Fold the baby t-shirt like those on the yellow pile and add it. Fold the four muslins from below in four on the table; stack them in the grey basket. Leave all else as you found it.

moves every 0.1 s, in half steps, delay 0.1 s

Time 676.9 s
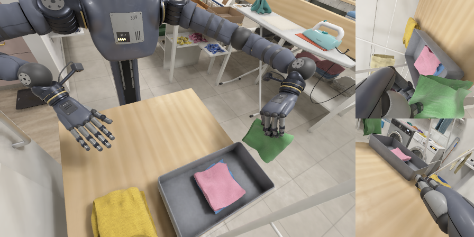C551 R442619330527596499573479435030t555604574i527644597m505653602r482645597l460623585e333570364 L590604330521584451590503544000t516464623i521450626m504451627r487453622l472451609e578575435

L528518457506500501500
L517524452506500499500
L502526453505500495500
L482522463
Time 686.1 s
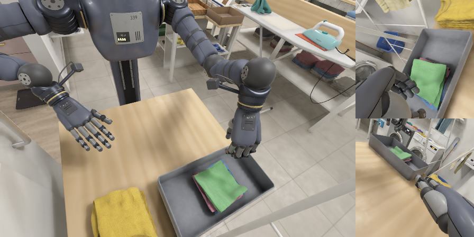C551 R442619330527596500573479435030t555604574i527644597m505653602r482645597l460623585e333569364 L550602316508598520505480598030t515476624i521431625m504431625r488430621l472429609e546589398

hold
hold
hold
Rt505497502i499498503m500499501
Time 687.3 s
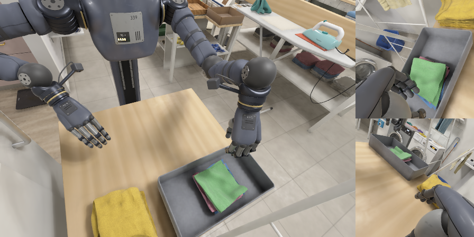C551 R442619330527596500573479435096t521493625i521605625m504607625r487609621l471605601e333569364 L550602317508598520504479598030t515476624i521431625m504431625r488430621l472429609e545590398

Rl501499501 B496500500
Rl501500500 B487500500
B474500500
B462500500
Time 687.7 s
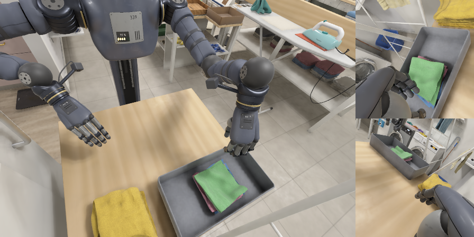C551 R441619333527596500573480435096t515488623i521606624m504607625r487607621l472604603e332569366 L549603319508597521505479598030t515476624i521431625m504431625r488430621l472429609e544590400

B452500500
B444500500
B438500501
B435500501
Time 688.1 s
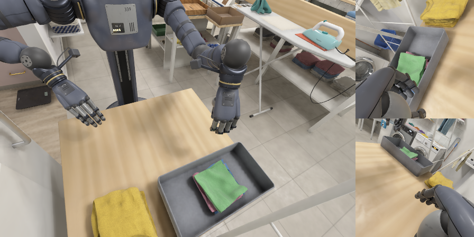C551 R433619349527596500573479435096t515488623i521606624m504607625r487607621l473601604e324569383 L541602336508598520505479598030t515476624i521431625m504431625r488430621l472429609e535590417

B436500500
B439500500
B445500500
B453500501
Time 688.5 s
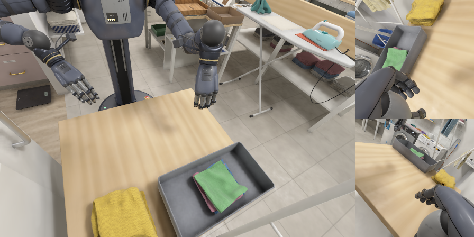C551 R421619374527596499573479435096t515488623i521606624m504607625r487607621l473601604e312569408 L528602361508598520504479598030t515476624i521431625m504431625r488430621l472429609e523590442

B464500500
B476500500
B489500500
hold
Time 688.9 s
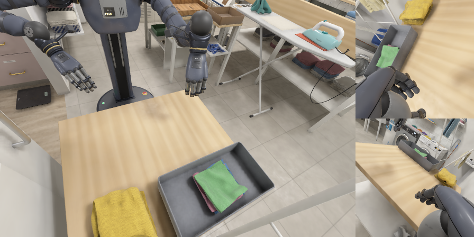C551 R413618390527596499573479435096t515488623i521606624m504607625r487607621l473601604e304569422 L521602377508598520504480598030t515476624i521431625m504431625r488430621l472429609e516590456

hold
hold
hold
hold
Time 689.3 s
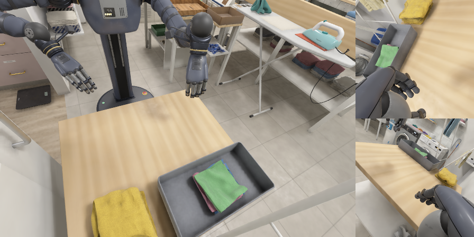C551 R414619389527596500573479435096t515488623i521606624m504607625r487607621l473601604e304569423 L521602376508598521504479598030t515476624i521431625m504431625r488430621l472429609e516590457

hold
hold
hold
L498498500498502500500
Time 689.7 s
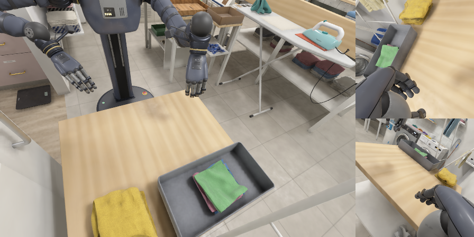C551 R414619389527596500573479435096t515488623i521606624m504607625r487607621l473601604e304569423 L521602376508598520504479598030t515476624i521431625m504431625r488430621l472429609e516590457

L498498498496506501500
L495498495494512499500
L492498491490518500500e510504510
L488498490486524501500e515506513
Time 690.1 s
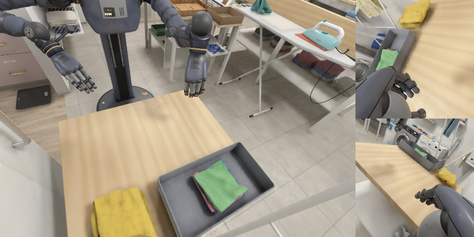C551 R414619389527596500573479435096t515488623i521606624m504607625r487607621l473601604e304569423 L520602375509598516511483598030t515476624i521431625m504431625r488430621l472429609e516591457

L483496489482528500500e517508515
L477494488480532500500e518508517
L473490489476536501500e521508520
L467488490472542502500e521510524
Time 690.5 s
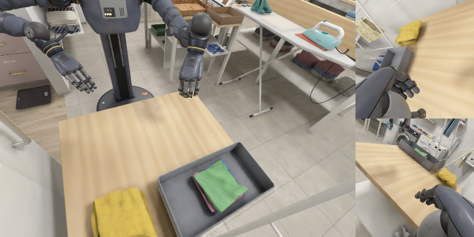C551 R414619389527596500573479435096t515488623i521606624m504607625r487607621l473601604e304570423 L517601372511599503529494596030t515476624i521431625m504431625r488430621l472429609e519592460

L462486492467544501500e522514526
L454484495465544501500e524514528
L449482500462546504500e527512531
L444478505460546504500e528512535
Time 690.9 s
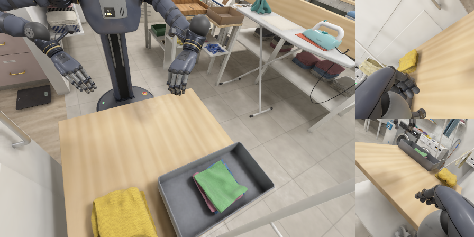C551 R414619389527596500573479435096t515488623i521606624m504607625r487607621l473601604e304570423 L507597369507596473561517578030t515476624i521431625m504431625r488430621l472429609e524594466

L439474513457544507500e528512539
L437472521455542509500e529512541
L438468527453538512500e528512545
L441466532454532516500e528512545
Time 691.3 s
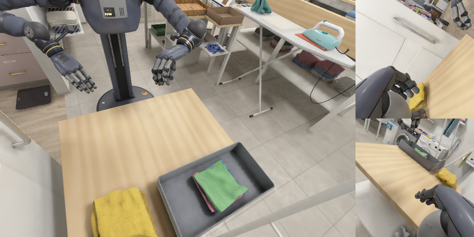C551 R414619389527596500573479435096t515488623i521606624m504607625r487607621l473601604e304569423 L493591371489582444579541545030t515476624i521431625m504431625r488430621l472429609e530597474

L446464538455526519500e528510547
L455460540458518523500e527508550
L468454541463510528500e525504550
L481452539468504531500e524502548
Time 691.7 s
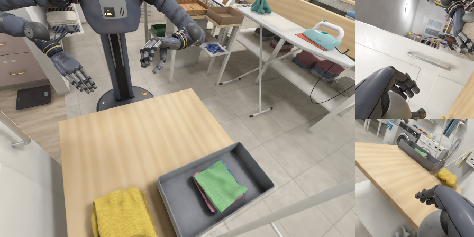C551 R414619389527596500573479435096t515488623i521606624m504607625r487607621l473601604e304570423 L482582378469557424577562515030t515476624i521431625m504431625r488430621l472428609e536599484

L495454536474496532500e522502549
L510458531483488534500e520500547
L522466526488482533500e518498545
L531478520496476531500e518496547
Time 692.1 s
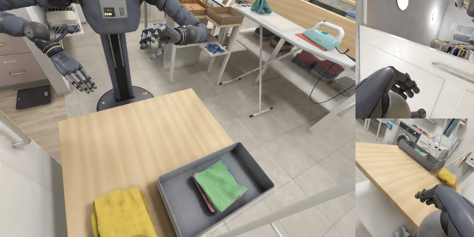C551 R414619389527596500573479435096t515488623i521606624m504607625r487607621l473601604e304569423 L481572384462537415562578506030t515476624i521431625m504431625r488430621l472429609e541598495

L536492517504474528500e518492545
L542506516511472524500e516492546
L544522515519472523500e513492544
L541536518526472517500e513488544
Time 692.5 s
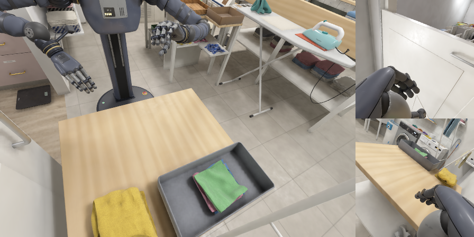C551 R414619389527596500573479435096t515488623i521606624m504607625r487607621l473601604e304569423 L490571389474533409540589520030t515476624i521431625m504431625r488430621l472429609e545597505

L537550521531474514500e513486542
L532562526537478509500e512484540
L525570532540480506500e510484539
L516576540543484501500e507484535
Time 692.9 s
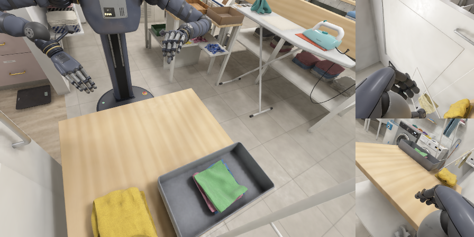C551 R414619389527596500573479435096t515488623i521606624m504607625r487607621l473601604e304570423 L498583394486552416526584548030t515476624i521431625m504431625r488430621l472429609e548594514

L510578547543490499500e507484533
L503578553545494499500e506486531
L500574557544496497500e506482529
L494568560542500495500e506482527
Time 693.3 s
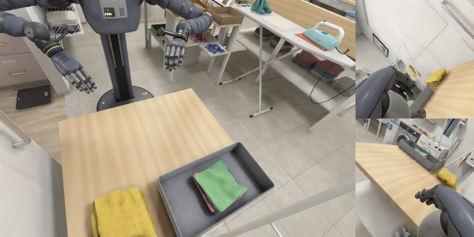C551 R414619389527596500573479435096t515488623i521606624m504607625r487607621l473601604e304570423 L500599403492574433522567571030t515476624i521431625m504431625r488430621l472429609e549591522

L491564563540502496500e505484524
L488556562536504497500e504486522
L488548560532506497500e502488520
L489542555530508498500e501490516
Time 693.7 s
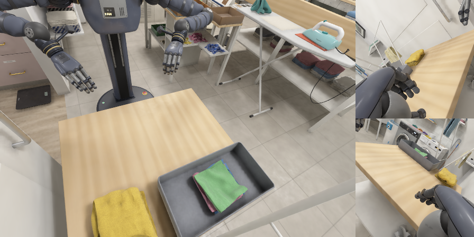C551 R414619389527596500573479435096t515488623i521606624m504607625r487607621l473601604e304569423 L498615419494591460524541588030t515476624i521431625m504431625r488430621l472429609e550588527

L490532549526508497500
L490524541520506498500
L492518532516504499500
L495514524512504500500
